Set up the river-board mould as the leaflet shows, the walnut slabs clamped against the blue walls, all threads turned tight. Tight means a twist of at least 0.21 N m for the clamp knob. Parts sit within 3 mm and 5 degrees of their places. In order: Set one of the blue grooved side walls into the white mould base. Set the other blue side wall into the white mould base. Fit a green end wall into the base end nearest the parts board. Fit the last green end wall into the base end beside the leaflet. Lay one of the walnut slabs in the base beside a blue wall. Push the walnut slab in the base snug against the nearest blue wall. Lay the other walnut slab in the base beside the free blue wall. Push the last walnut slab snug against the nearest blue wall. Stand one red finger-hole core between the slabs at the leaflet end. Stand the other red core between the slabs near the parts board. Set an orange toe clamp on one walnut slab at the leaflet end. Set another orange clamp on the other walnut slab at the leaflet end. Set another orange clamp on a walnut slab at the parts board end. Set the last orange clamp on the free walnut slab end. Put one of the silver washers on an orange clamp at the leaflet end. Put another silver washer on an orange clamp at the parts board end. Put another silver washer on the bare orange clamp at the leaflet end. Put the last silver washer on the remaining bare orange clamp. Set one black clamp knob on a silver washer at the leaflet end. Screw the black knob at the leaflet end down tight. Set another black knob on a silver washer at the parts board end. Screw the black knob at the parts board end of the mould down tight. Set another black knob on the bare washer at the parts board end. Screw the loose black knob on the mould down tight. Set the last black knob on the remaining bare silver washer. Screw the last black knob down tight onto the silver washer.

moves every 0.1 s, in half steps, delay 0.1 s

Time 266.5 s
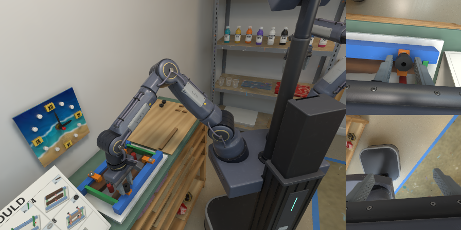C534 R658618512500600500598500520110e678561436 L445664369501600500454500411038e488574426

hold
hold
hold
hold
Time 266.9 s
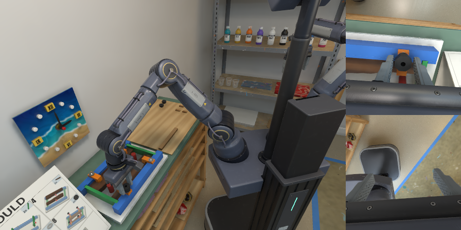C534 R658618512500600500598500520110e678561436 L445664369501600500454500411030e487574426

hold
L502500501500504500500
L502500501500536500500
L502500501500576500500
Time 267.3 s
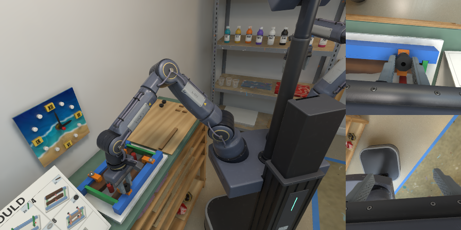C534 R658618512500600500598500520110e678561436 L445664369501600500452500413028e488574426

L503500499500602500500
L503500499500610500500
L501500498500610500500
L500500500501612498500
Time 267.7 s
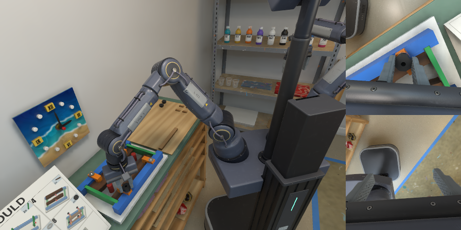C534 R658618512500600500598500520110e678561436 L445664369500600499406500466028e490572423

L500500500501608498500
L500500500501608498500
L502500501501608498500
L502500501501612498500
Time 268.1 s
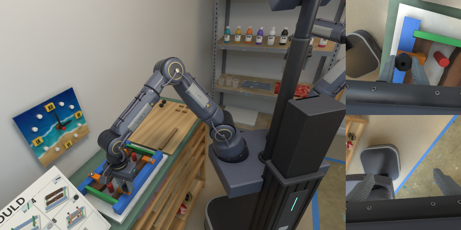C534 R658618512500600500598500520110e678561436 L445664369500600499409500542028e492570420

L503500499501612498500
L501500498501608498500
L501500498501610498500
L500500500501608498500
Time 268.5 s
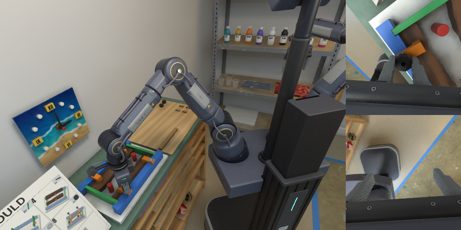C534 R658618512500600500598500520110e678561436 L445664369500600500466500594028e494569418

L500500500499608497500
L502500501499612497500
L502500501499608497500
L502500501499610497500
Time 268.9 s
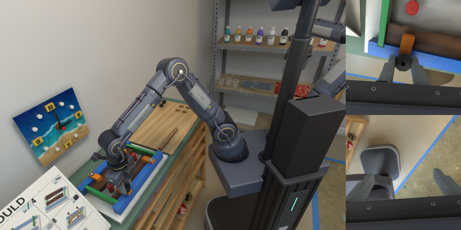C534 R658618512500600500598500520110e678561436 L445664369500600500542500591028e496568416

L500500500499612497500
L500500500499610497500
L502500501500610500500
L502500501500610500500
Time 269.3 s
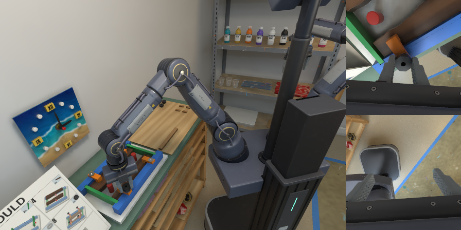C534 R658618512500600500598500520110e678561436 L445664369500600500594500534028e496568414

L502500501501610498500
L502500501501606498500
L502500501500572500500
L502500501500534500500
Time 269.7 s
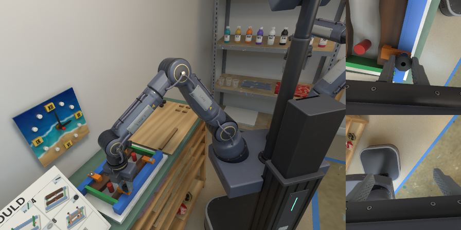C534 R658618512500600500598500520110e678561436 L445664369500600500592500460028e497567412

hold
hold
L502500501500500500510
hold
hold
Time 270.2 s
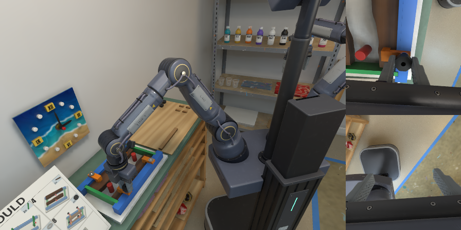C534 R658618512500600500598500520110e678561436 L445664369500600500589500454028e498567412

hold
L501498498498496499500
L501498498498464499500
L500498500500424500500
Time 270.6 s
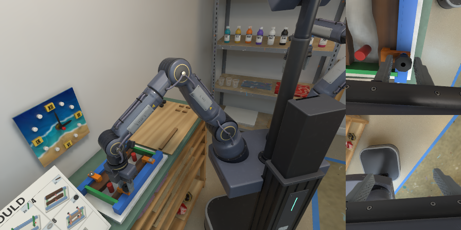C534 R658618512500600500598500520110e678561436 L445664369501600499590499457038e498567412

L500500500500398500500
L501500498500392500500
L502498501499392502500
L502498501499390502500
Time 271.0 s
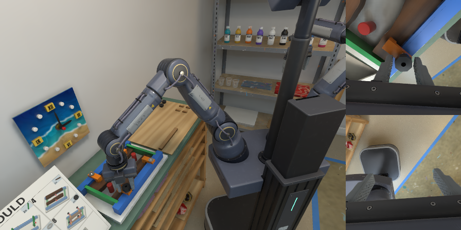C534 R658618512500600500598500520110e678561436 L445664369501600500597499526038e496568413

L502498501500390500500
L501498498500388500500
L501498498500390500500
L501500498500390500500
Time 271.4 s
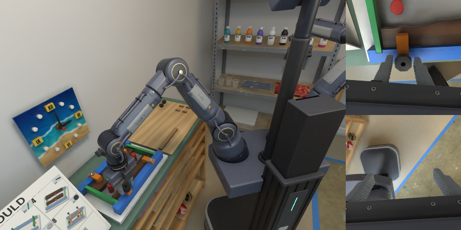C534 R658618512500600500598500520110e678561436 L445664369500600500549500587038e496568415

L500500500500392500500
L502500501498390499500
L502498501498390499500
L502498501499388502500
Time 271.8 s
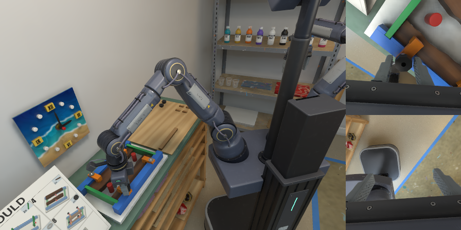C534 R658618512500600500598500520110e678561436 L445664369501600499474501596038e494569417

L500498500499390502500
L502500501500392500500
L500500500500390500500
L501500498499392502500
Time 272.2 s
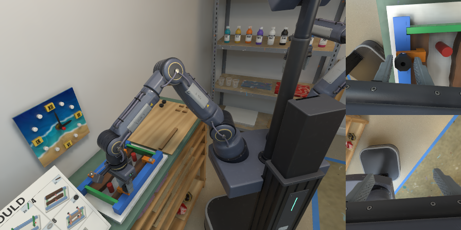C534 R658618512500600500598500520110e678561436 L445664369501600500413501549038e492570420

L501498498499392502500
L503498499500390500500
L502498501500390500500
L502500501500392500500
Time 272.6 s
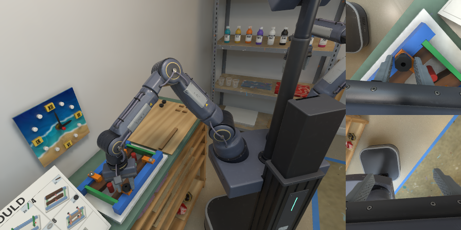C534 R658618512500600500598500520110e678561436 L445664369501600500404501473038e490572422

L502500501499390502500
L500500500499392502500
L500498500500424500500
L501498498
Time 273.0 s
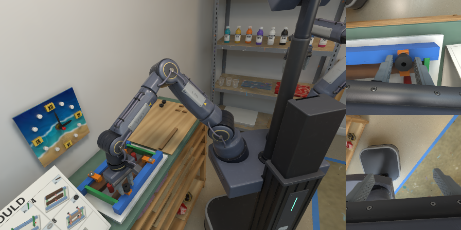C534 R658618512500600500598500520110e678561436 L445664369500600500448500415038e488574426

L503498499500494500500
hold
L502500501500500500461
L500500500
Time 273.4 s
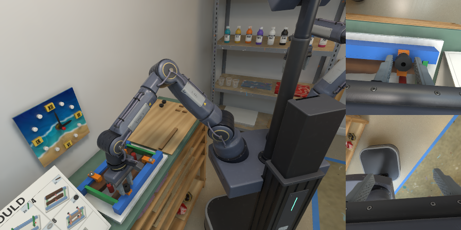C534 R658618512500600500598500520110e678561436 L445664369500600500454500411038e487574427

hold
hold
hold
hold
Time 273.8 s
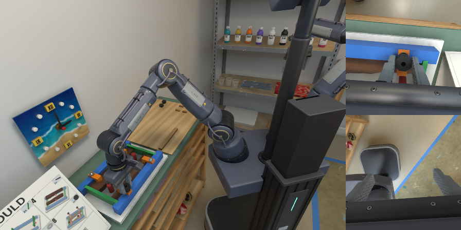C534 R658618512500600500598500520110e678561436 L445664369501600500454500411028e487574427

L503498499500504500500
L503498499500536500500
L503498499500576500500
L503498499500600500500
L503498499500608500500
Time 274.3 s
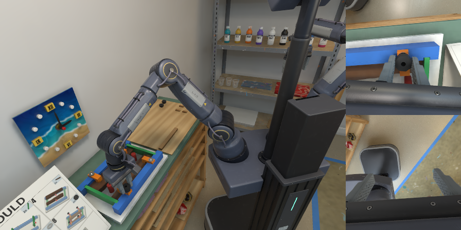C534 R658618512500600500598500520110e678561436 L445664369500600500433500426028e488573425

L503500499500608500500
L503500499500610500500
L501500498501608498500
L501500498501610498500
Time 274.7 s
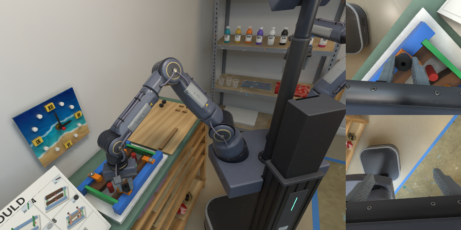C534 R658618512500600500598500520110e678561436 L445664369500600499400500494028e491571422

L501500498501610498500
L501500498501612498500
L501500498501610498500
L501500498501612498500
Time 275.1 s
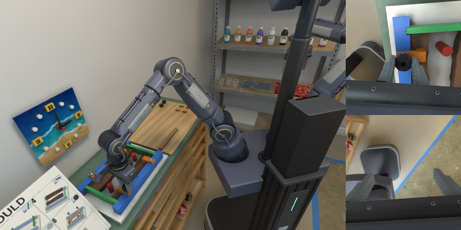C534 R658618512500600500598500520110e678561436 L445664369500600500425500566028e493569419

L501500498501608498500
L500500500499608497500
L500500500499608497500
L500500500499610497500
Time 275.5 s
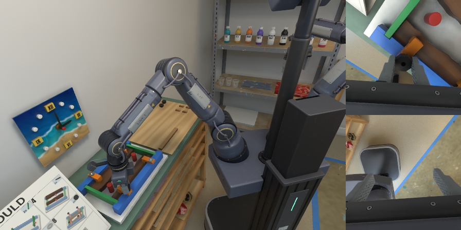C534 R658618512500600500598500520110e678561436 L445664369500600500494500600028e495569417

L500500500499610497500
L500500500499610497500
L500500500499612497500
L500500500500608500500
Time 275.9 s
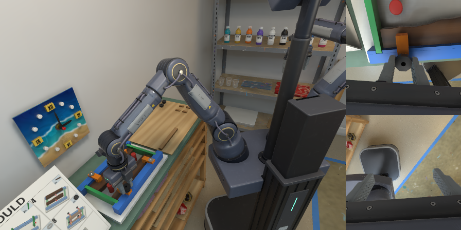C534 R658618512500600500598500520110e678561436 L445664369500600500567500574028e496568415

L500500500500610500500
L502500501501610498500
L502500501501612498500
L502500501501606498500
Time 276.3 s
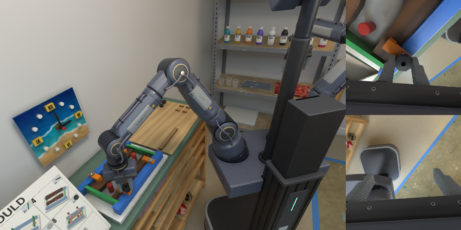C534 R658618512500600500598500520110e678561436 L445664369500600500600500505028e497568413

L502500501501576498500
hold
hold
hold
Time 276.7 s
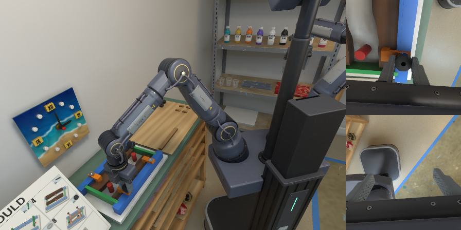C534 R658618512500600500598500520110e678561436 L445664369500600500589500454028e497567412

L502500501501500498510
hold
hold
hold
L501498498500484500500
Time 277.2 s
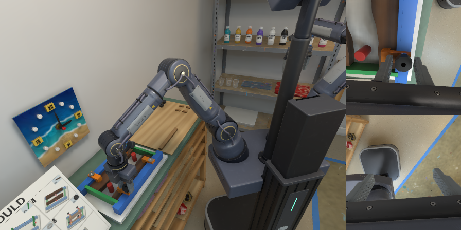C534 R658618512500600500598500520110e678561436 L445664369500600500589500454038e497567412

L501498498500444500500
L502498501498408499500
L502498501498392499500
L502498501499390502500
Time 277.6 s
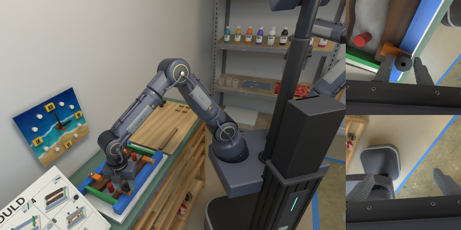C534 R658618512500600500598500520110e678561436 L445664369501600500600499498038e497568413

L501500498499392502500
L500500500500392500500
L500498500500390500500
L502498501500390500500
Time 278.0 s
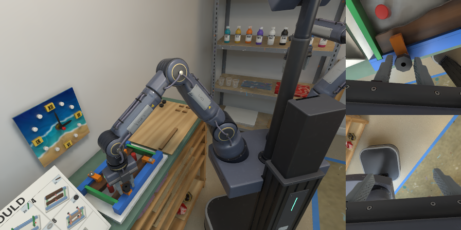C534 R658618512500600500598500520110e678561436 L445664369501600500572500569038e496568415

L503500499500392500500
L502500501500390500500
L500498500497390501500
L500498500497390501500
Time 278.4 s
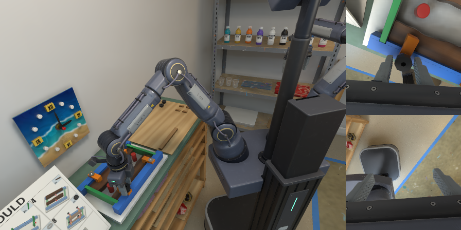C534 R658618512500600500598500520110e678561436 L445664369501600500503500600038e494569416

L500500500500392500500
L502500501502390501500
L502498501499390502500
L503498499500388500500
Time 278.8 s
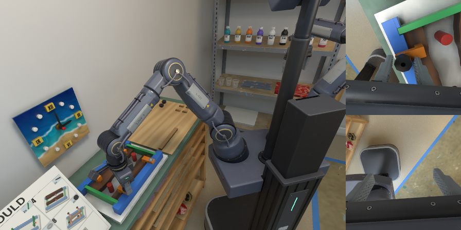C534 R658618512500600500598500520110e678561436 L445664369500600500431500573038e493570419

L501500498500390500500
L500500500500392500500
L502498501499392502500e496504509
L503498499499392502500
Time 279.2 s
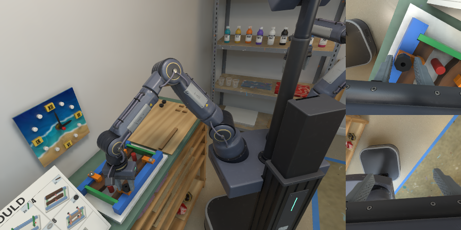C534 R658618512500600500598500520110e678561436 L445664369501600500400501503038e491571421

L503498499500390500500
L500500500500392500500
L500500500500392500500
L502500501498408499500
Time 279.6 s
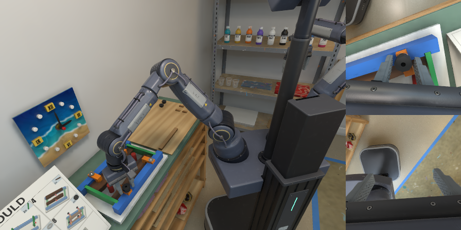C534 R658618512500600500598500520110e678561436 L445664369500600500427500432038e489573424

L500498500498446499500
L500498500499484502500
hold
L503498499500500500500
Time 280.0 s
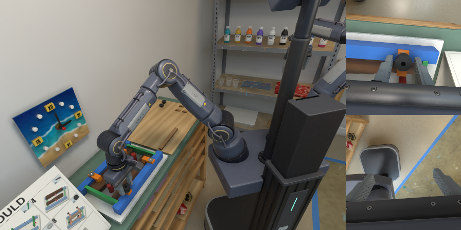C534 R658618512500600500598500520110e678561436 L445664369500600499454500411038e487574426

hold
hold
L502500501500500500461
hold
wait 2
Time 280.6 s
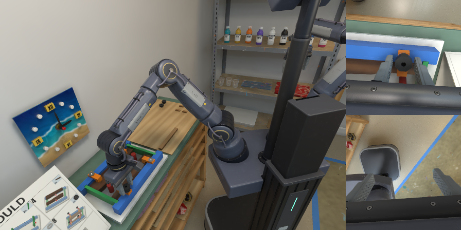C534 R658618512500600500598500520110e678561436 L445664369501600499454500411038e487574426

hold
hold
L503498499502516501500
L503498499502556501500
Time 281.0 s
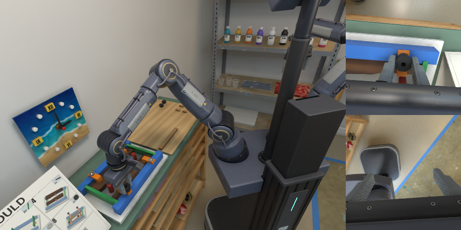C534 R658618512500600500598500520110e678561436 L445664369501600499453500412028e487574426

L503498499500592500500
L502498501501608498500
L502498501501610498500
L502498501501610498500
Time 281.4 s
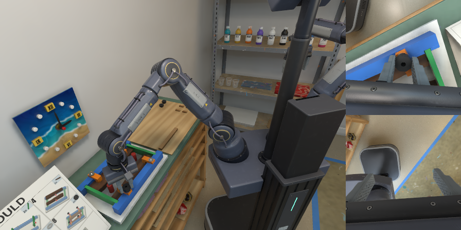C534 R658618512500600500598500520110e678561436 L445664369500600499410500457028e490572424

L503498499501610498500
L503500499501610498500
L503500499501608498500
L503500499501612498500
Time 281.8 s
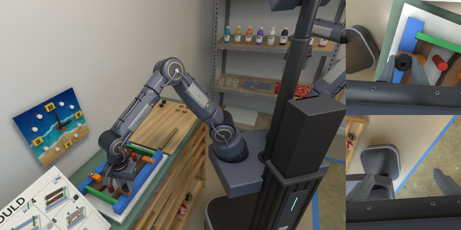C534 R658618512500600500598500520110e678561436 L445664369500600499406500533028e492570420

L500500500501610498500
L500500500499608497500
L500500500499608497500
L500500500499608497500
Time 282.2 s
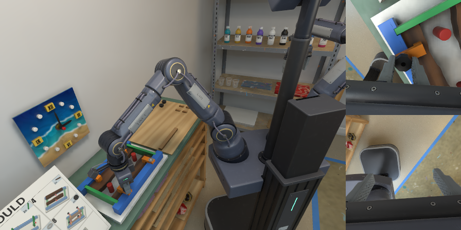C534 R658618512500600500598500520110e678561436 L445664369499600500457500590028e494569418

L501500498499610497500
L501500498499612497500
L501500498499612497500
L500500500499610497500
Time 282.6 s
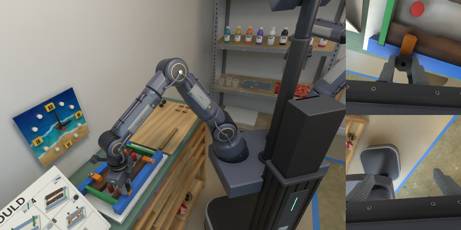C534 R658618512500600500598500520110e678561436 L445664369500600500534500594028e495569416

L500500500498608499500
L502500501498612499500
L502500501498610499500
L502500501498608499500
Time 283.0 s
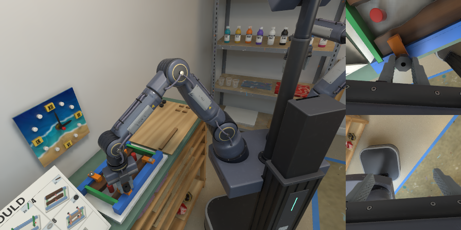C534 R658618512500600500598500520110e678561436 L445665369500600500590500543028e496568414

L502500501498610499500
L502500501498610499500
L502500501498594499500
L502500501500554500500
